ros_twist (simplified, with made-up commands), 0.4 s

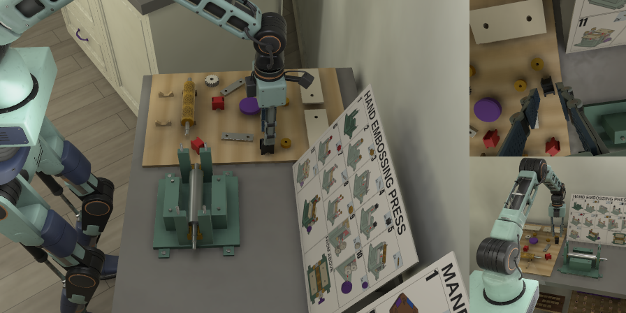R 637 -56 83, 0 0 -100, 12 -99 0, 34. Base. Camera 575 -966 1046, -1 65 -76, 100 -2 -3

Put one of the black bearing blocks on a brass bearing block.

twist: {linear: {x: -0.003, y: -0.001, z: -0.055}, angular: {x: 0.00, y: 0.00, z: 0.00}}
gripper: {position: 0.034}
cmd_vel: {linear: {x: 0.000, y: 0.000}, angular: {z: 0.000}}
